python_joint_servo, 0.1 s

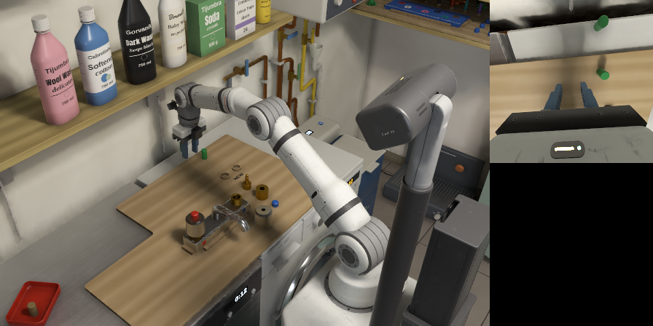R joints 9 55 54 1 68 -9, 774 -107 87, 5 1 -100, 0 -100 -1, 36. Torso joints 480. Base. Camera -306 886 1147, 51 -61 -61, -77 -64 0
arm.servo_j([0.153, 0.963, 0.948, 0.014, 1.184, -0.157])
arm.gripper.move(0.036)
torso.move(0.480)
base.move(0.000, 0.000, 0.000)

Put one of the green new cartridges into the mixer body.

arm.servo_j([0.215, 1.059, 0.765, 0.004, 1.301, -0.154])
